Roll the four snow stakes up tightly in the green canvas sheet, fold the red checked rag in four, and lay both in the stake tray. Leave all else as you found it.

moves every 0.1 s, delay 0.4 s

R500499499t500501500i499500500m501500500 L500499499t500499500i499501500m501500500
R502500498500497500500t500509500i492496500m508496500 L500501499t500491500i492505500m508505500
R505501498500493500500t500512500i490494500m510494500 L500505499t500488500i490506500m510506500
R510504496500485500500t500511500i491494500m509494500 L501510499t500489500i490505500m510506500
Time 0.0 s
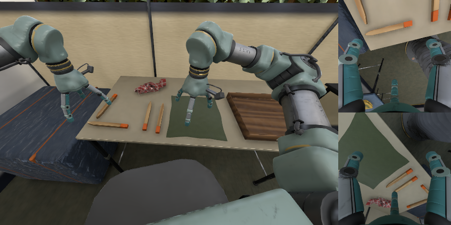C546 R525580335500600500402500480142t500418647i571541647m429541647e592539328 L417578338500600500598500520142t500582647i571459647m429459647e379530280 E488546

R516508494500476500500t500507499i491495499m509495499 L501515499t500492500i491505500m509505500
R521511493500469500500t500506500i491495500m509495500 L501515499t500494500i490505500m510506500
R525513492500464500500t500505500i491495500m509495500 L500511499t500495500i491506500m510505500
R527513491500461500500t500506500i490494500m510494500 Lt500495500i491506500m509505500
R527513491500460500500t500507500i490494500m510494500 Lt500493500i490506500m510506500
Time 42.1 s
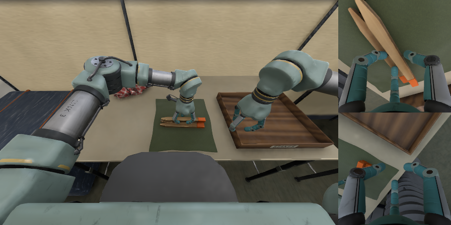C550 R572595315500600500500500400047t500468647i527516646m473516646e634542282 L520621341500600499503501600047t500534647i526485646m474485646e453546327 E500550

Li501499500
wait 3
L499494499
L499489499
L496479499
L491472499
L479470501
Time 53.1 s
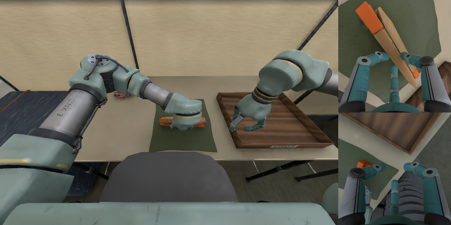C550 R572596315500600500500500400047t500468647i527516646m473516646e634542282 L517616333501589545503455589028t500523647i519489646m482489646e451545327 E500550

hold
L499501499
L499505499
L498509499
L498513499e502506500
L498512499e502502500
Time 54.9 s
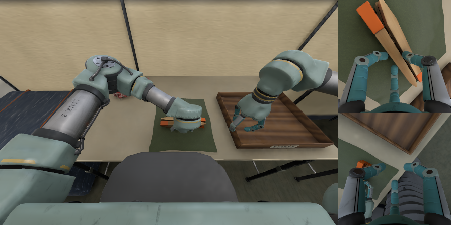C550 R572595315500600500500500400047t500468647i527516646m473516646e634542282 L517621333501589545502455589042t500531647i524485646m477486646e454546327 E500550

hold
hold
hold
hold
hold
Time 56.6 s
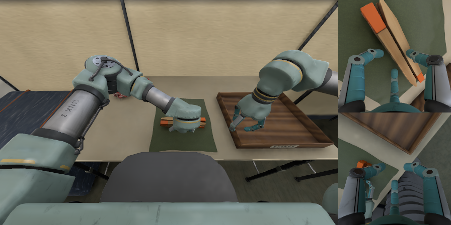C550 R572595315500600500500500400047t500468647i527516646m473516646e634542282 L517621333501589545502455589058t500537647i531481646m469482646e453546327 E500550

R445533478 L481472487488500500500t500495499i494504499m506504499
R441536477500502500500 L470476482480500500500t500498500i499501500m501501500
R446536478 L461482478474500501500t500495499i495503499m505503499
R453534481 L456487475471500501500t500501501i502499501m499499501
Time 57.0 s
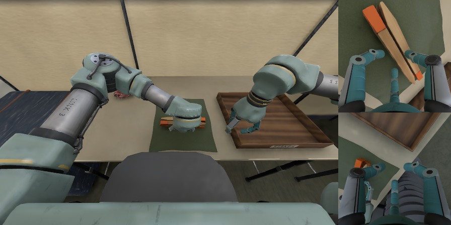C550 R568598313500600500500500400047t500468647i527516646m473516646e632543285 L516618332501589545502455589051t500533647i529483646m471483646e453544327 E500550

R466527486 L456493470472501501500
R478520490 L458499465475500500500
R488511494 L464507458482500500500t500501500i501499500
L471513454489500500500
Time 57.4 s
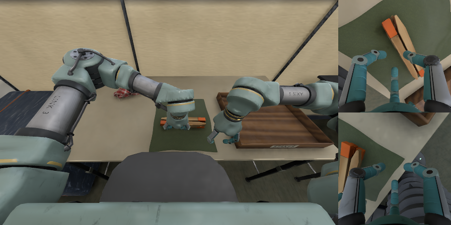C550 R550610306501600500498500400047t500468647i527516646m473516646e619552301 L507611325500597523503477597043t500530646i525486646m475485646e439541326 E500550

L479514458
L485512466
L491507478
L495504488
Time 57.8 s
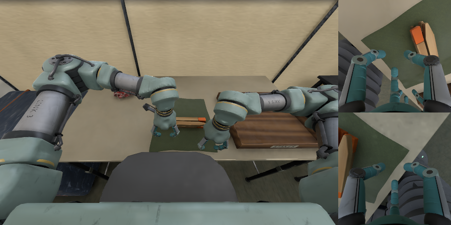C550 R545615304500600500497500400047t500468647i527516646m473516646e615556305 L497612316500600503503497600047t500532647i528484647m473484647e429544325 E500550

hold
hold
hold
hold
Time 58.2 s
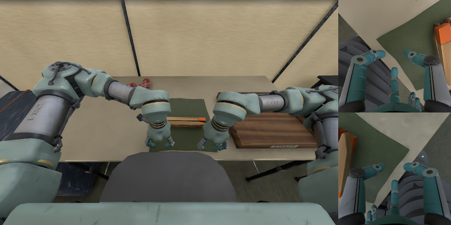C550 R545616304500600500498500400047t500468647i527516646m473516646e614557306 L492616306500600500503500600048t500532647i528484647m473484647e425549324 E500550

R499502499 L499501499
R499505499 L499504498
R499511498 L499511498
R499516497 L499516497
R499521497 L500521496
R499523497 L500523496
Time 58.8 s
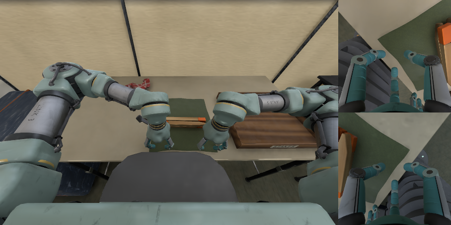C550 R545616304500600500497500400047t500468647i527516646m473516646e614557306 L492616305500600500503500600048t500532647i528484647m473484647e425550324 E500550

R500520497501501500500 L500520496
R500515497 L499516497
hold
hold
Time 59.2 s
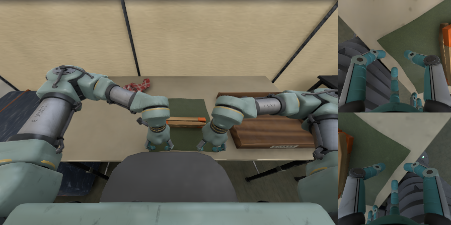C550 R544620304500600499498499400047t500468647i527516646m473516646e614560305 L492620305500600500503500600048t500532647i528484647m473484647e425552324 E500550

hold
hold
hold
R499500499 L500500499
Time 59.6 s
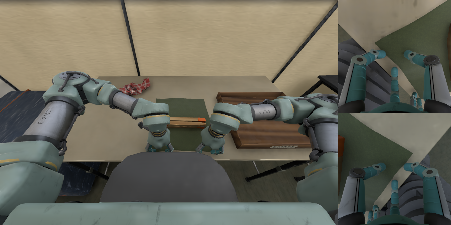C550 R544626303500600500497500400047t500468647i527516646m473516646e614564305 L492626304500600500503500600048t500532647i528484647m473484647e426557324 E500550

L500501499
R499501499 L500502499
R499502499 L499502499
Rt500505500i497498501m503498501 L499502499t500494500i495503500m504503500
hold
R500500499t500506500i496497500m504497500 Lt500494500m505503500
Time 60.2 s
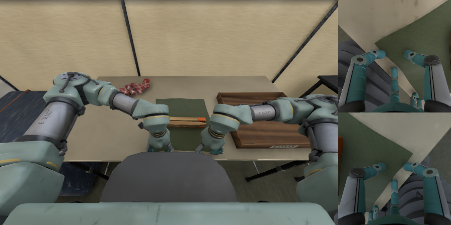C550 R544626303500600500497500400047t500468647i527516646m473516646e614564305 L492626304500600500503500600048t500532647i528484647m473484647e426557324 E500550

R500501499t500506500i495497500m505497500 Lt500494500i496502500m505503500
Rt500506500i495497500m505497500 Lt500494500i496502500m505503500
Rt500506500i495497500m505497500 Lt500494499i496503500m505503500
Rt500506500i495497500m505497500 Lt500493499i496503500m505503500
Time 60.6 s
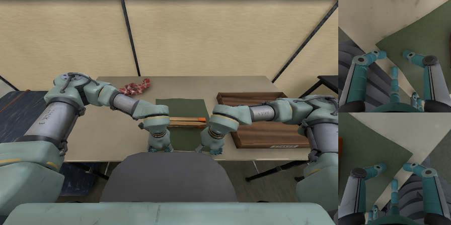C550 R544627303500600500497500400041t500472647i525515647m475515647e614564305 L492627304500600500503500600039t500528647i524486647m476486647e426557324 E500550

Rt500506500i495497500m505497500 Li496503500m505503500
Rt500506500i495497500m505497500 Lt500495500i496502500m505503500
Rt500506500i495497500m505497500 L500502499t500495500i496502500m506503499
Rt500506500i495497500m506497500 Lt500494499i496502500m506503499
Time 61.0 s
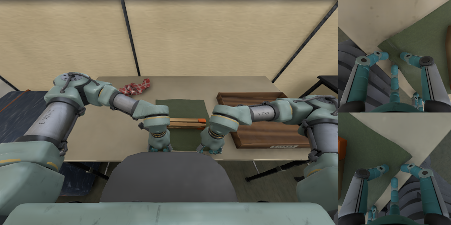C550 R544627303500600501497501400029t500478647i520511647m480511647e614564305 L492627304500600500503500600028t500522647i520488646m481489647e426557324 E500550

Rt500506499i495497499m506497499 L500501498t500494499i496503500m505503499
R500502498t500506499i494497499m506497499 L499501498t500494500i496503500m505503500
Rt500505500i495497500m505497500 Li496503500
Rt500499500i495497500m505497500 Lt500500499i496503500m505503500
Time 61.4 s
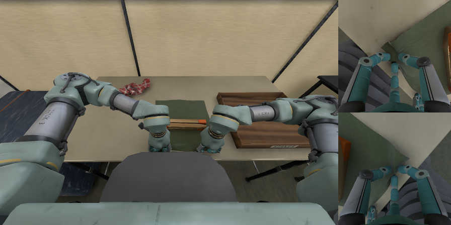C550 R544627303500600501497501400017t500484647i515509647m485508647e614564305 L492627304500600500503500600019t500518647i516490647m486492647e426557324 E500550

R500501498t500500499i494496499m506496499 Li495504500m506504499
Rt500500499i493496499m507496499 Lt500500499m503501499
Ri493497499m507496499 Lt500493498i495502497m507503496
Rt500504499i494498497m506497497 Lt500489496i491504494m512506493
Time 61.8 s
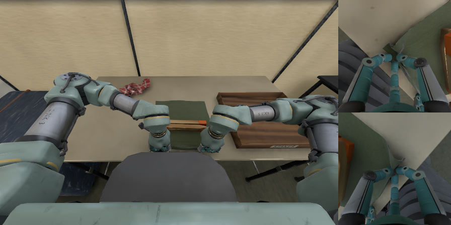C550 R544627303500600501497501400007t500489647i510506647m490506647e614564305 L492627304500600500503500600011t500514648i513492647m490494648e426557324 E500550

Rt500509496i488495493m512494493 Lt500487494i487506491m516508489
R500502500t500513494i483492489m517491489 Lm516509490
R500501500t500513493i482490488m518491488 Li490503494
L499501499i492501496
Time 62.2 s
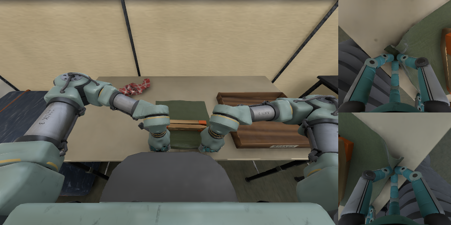C550 R544626303500600500497500400005t500487647i509504649m492504649e614564305 L492627304500600500503500600005t500513647i509496646m491496647e426558325 E500550

Rm517491489
hold
L499502499
hold
R500502500
L499501499
R500501500
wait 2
R500501499500500500500 L499502499
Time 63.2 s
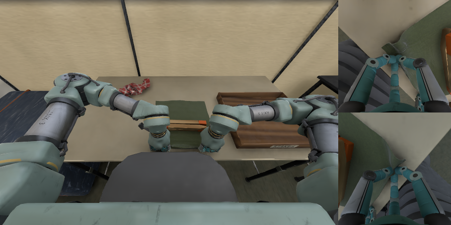C550 R544627303500600500497500400003t500489647i508504648m493503648e614564305 L492627304500600500503500600001t500510645i506500643m491495647e426558324 E500550

hold
hold
L499501499
R500502499
hold
R500501499
L499502499
hold
hold
L499501499
R500502500
hold
R500501499
L499502500
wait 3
R500497501 L499497501
R501491503 L499491504
R501481509 L499481510
R501471515 L499470516
R501465522 L499464523
R501463529 L499463529
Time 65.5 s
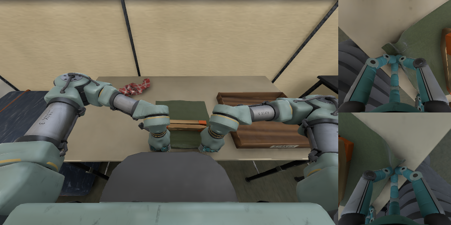C550 R544627303500600500497500400003t500489647i508504648m493503648e614564305 L492627305500600500503500600001t500510645i506500643m491495647e426558324 E500550

R501467536 L499467536
R501472541 L499472540
R501480545 L500480545
R501487546 L500487546
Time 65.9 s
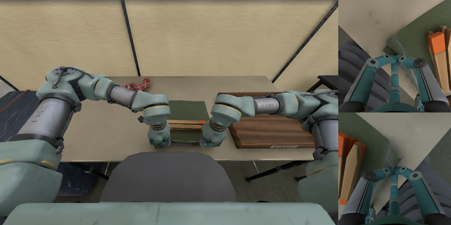C550 R545619308500600500497500400003t500489647i508504648m493503648e614560305 L492619309500600500503500600001t500510645i506500643m491495647e425552324 E500550

R501498544 L500498544
R501508539 L499508539
R501514529 L499514529
R501515519 L499515519
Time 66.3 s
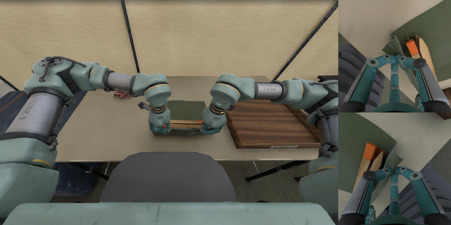C550 R545611322500600500497500400003t500489647i508504648m493503648e613552306 L492611323500600500503500600001t500510646i506500643m491495647e423544323 E500550

R501511510 L499512510
hold
hold
hold
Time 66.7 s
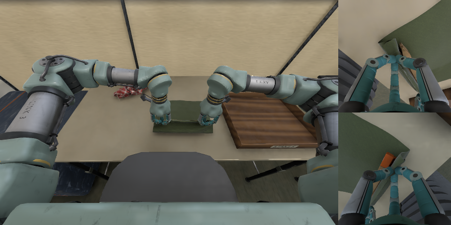C551 R545614332500600500497500400003t500489647i508504648m493503648e611553308 L492614333500600499503501600001t500510646i506500643m491495647e424545323 E500550

R500501499
L499500499
Rt500512494i483491489 Lm516509491
Rt500504496i491496493m508496493 Lt500498498i499498499m508505494
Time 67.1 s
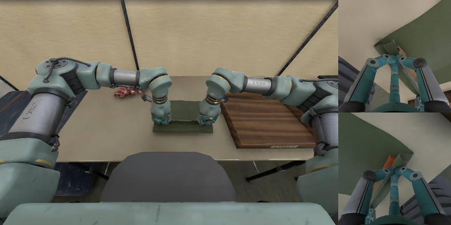C550 R545615333500600500497500400003t500489647i508504648m493503648e611553308 L492615334500600500503500600001t500510646i506500643m491495647e424546324 E500550

Rt500490499i507505498m492506498 Lt500512500i512490502m493496498
Rt500481500i518511499m481512499 Lt500521501i520485503m482490499
Rt500480501i521512500m479513500 Lt500521502i521485504m480489501
Rt500488501i514508501m485509501 Lt500511501i513492502m486492501
Rt500496500m494504500
Li501499500
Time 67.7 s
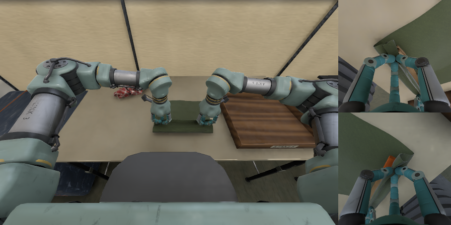C550 R546616333500600500497500400019t500479646i514508646m486508646e611554308 L492616334500600500503500600021t500521646i515492645m486491645e424546324 E500550

hold
hold
R499498500 L500499500
R499498503 L500498503
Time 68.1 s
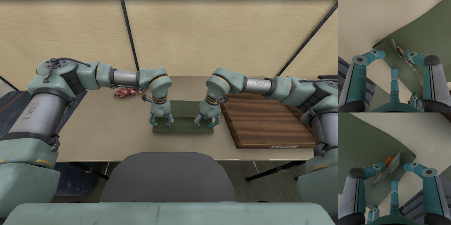C550 R546616333500600500497500400048t500468646i527516647m472516646e611554308 L492616334500600500503500600048t500532647i528484647m472484646e424546324 E500550

R499498507 L500498507m501500500
R500498513 L500498513
R500498517 L500498517
R500498521 L500498521
R499498523 L500498523
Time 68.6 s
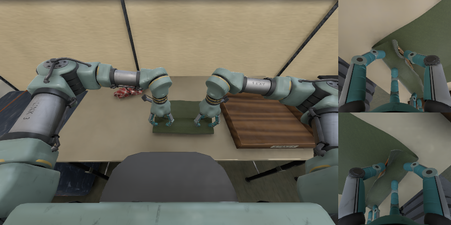C550 R546616333500600500497500400048t500468646i527516647m472516646e611554308 L492616335500600500503500600048t500532647i528484647m472484646e424546324 E500550

R499497524500501500500 L500498524500498500500
R500497526500504500500 L500498525500496500500
R500496529500512500500 L501497529500488500500
R500496533500520500500 L501496534500480500500
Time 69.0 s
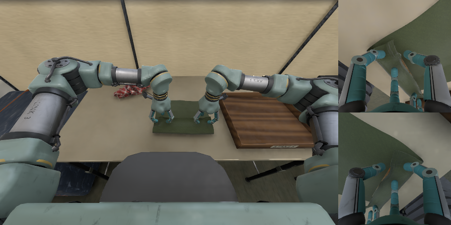C550 R546616339500600500497500400048t500468646i527516647m472516646e609553310 L493615341500600500503500600048t500532647i528484647m473484646e425546324 E500550

R500495537501528500500 L501495537500472500500
R500495539501533500500 L500494539500467500500
R501494540501536500500 L500494539501464500500
R501494539500537500500 L500494540501463500500
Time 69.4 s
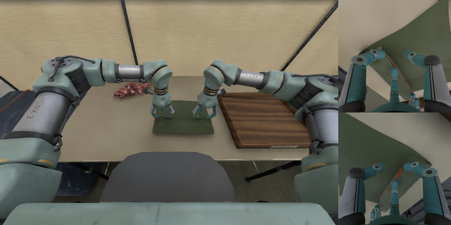C550 R546615348500600500488499401048t500468646i527516647m472516646e606552312 L493615349500600499494501600048t500532647i528484647m473484646e428546325 E500550

R501494539500537499500 L501494539501463500500
R500494539500537499500 L500494539500463500500
R501494540500536499500 L500494539500463500500
R500495539500535500500 L500496539501464500500
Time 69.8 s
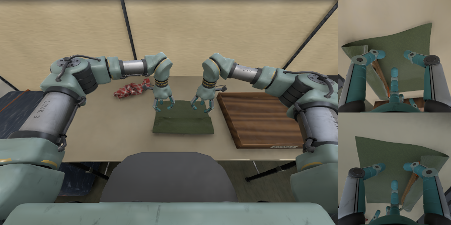C551 R546614360500600500455500411048t500468646i527516647m472516646e601553315 L493614361500600499461501592048t500532647i528484647m473484646e433546326 E500550

R500500536501531500500 L500501535501469500500
R500506530501525500500 L500506530501475500500
R500510522501517500500 L500510522501483500500
R500512514 L500511514
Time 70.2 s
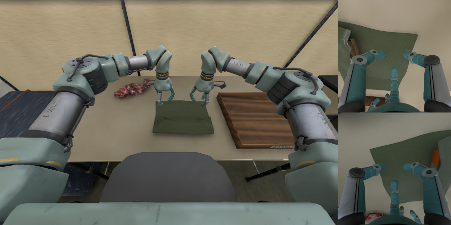C551 R546613370500600499429500430048t500468646i527516647m472516646e595553318 L494613372500600499433501574048t500532647i528484647m473484646e439547326 E500550

R500509507 L499509507
L499505502
R500501500
L499499498500500500500
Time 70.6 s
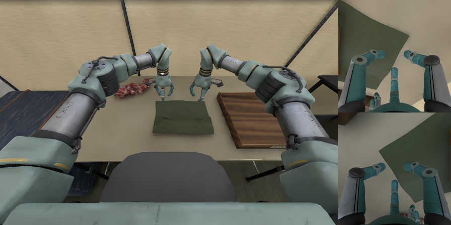C551 R547614380500600499413499450048t500468646i527516647m472516646e587554321 L494614381500600499416501554048t500532647i528484647m473484646e448549326 E500550

L499499498
hold
hold
R499501499 L499501498
R499504499 L499504498
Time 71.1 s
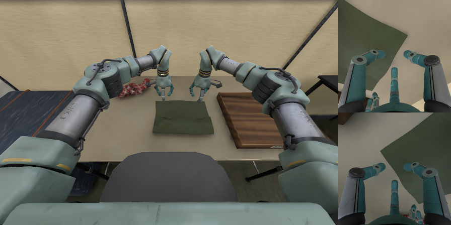C551 R547617381500600500412500452048t500468646i527516647m472516646e585556321 L494616383500600500415500552048t500532647i528484647m473484646e451551326 E500550

R499510500 L499510497
R499516500 L499516496
R499521500 L499521496
R500523500 L499523496
R500520500 L499520496
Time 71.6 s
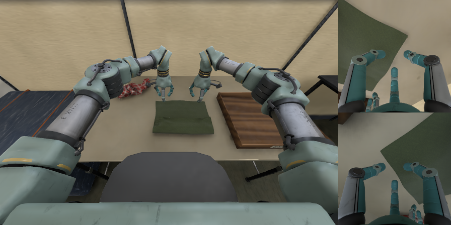C551 R547617381500600500412500452048t500468646i527516647m472516646e585556322 L494617383500600499415500552048t500532647i528484647m473484646e451551326 E500550

R500514500 L499514497
R499508499 L499508497
hold
hold
